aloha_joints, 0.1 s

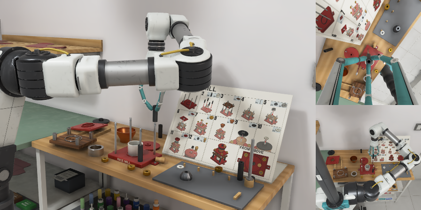R joints 99 64 -76 104 -83 109 46, 463 -295 195, -1 -1 -100, -100 8 1, 12, tips 0 -11 199, 12 7 199, -11 7 199. Torso joints 321. Base. Camera -531 -906 471, 83 50 -22, 52 -85 2
[1.730, 1.120, -1.329, 1.818, -1.451, 1.895, 0.800, 0.07, 0.000, -0.011, 0.199, 0.012, 0.007, 0.199, -0.011, 0.007, 0.199, 0.321, 0.000, 0.000, 0.000]

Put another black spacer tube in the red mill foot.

[1.725, 1.104, -1.341, 1.810, -1.460, 1.907, 0.805, 0.00, 0.000, -0.004, 0.197, -0.002, -0.002, 0.193, 0.001, 0.001, 0.194, 0.321, 0.000, 0.000, 0.000]
